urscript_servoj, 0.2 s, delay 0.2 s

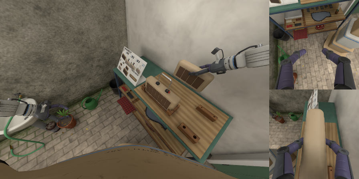R joints 61 58 -38 90 -76 -4 163, 519 -341 1228, 52 42 -74, 63 -77 0, 50, tips 0 -33 145, 0 34 146. L joints -6 83 -21 92 -44 21 123, 313 452 1036, 29 -49 -82, -87 -50 -1, 45, tips 0 31 146, 0 -31 146. Torso joints 725. Base. Head 2 52. Camera 90 3 1587, 61 2 -79, 3 -100 0
servoj([1.0717, 1.0064, -0.6668, 1.5719, -1.3218, -0.0761, 2.8380]) # right
rq_move(154) # right
set_thumb([0.000, -0.033, 0.145]) # right
set_index([0.000, 0.034, 0.146]) # right
servoj([-0.1048, 1.4427, -0.3686, 1.6128, -0.7697, 0.3711, 2.1528]) # left
rq_move(164) # left
set_thumb([0.000, 0.031, 0.146]) # left
set_index([0.000, -0.031, 0.146]) # left
set_torso([0.725])
set_base([0.000, 0.000, 0.0000])
set_head([0.0339, 0.9080])

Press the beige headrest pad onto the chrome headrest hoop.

servoj([1.2065, 0.7234, -0.7709, 1.3715, -1.3048, -0.2398, 2.8482]) # right
rq_move(184) # right
set_thumb([0.000, -0.002, 0.134]) # right
set_index([0.000, -0.011, 0.127]) # right
servoj([-0.1102, 1.4454, -0.3676, 1.6142, -0.7646, 0.3737, 2.1541]) # left
rq_move(162) # left
set_thumb([0.000, 0.031, 0.145]) # left
set_base([0.000, 0.000, 0.0003])
set_head([0.0311, 0.9058])
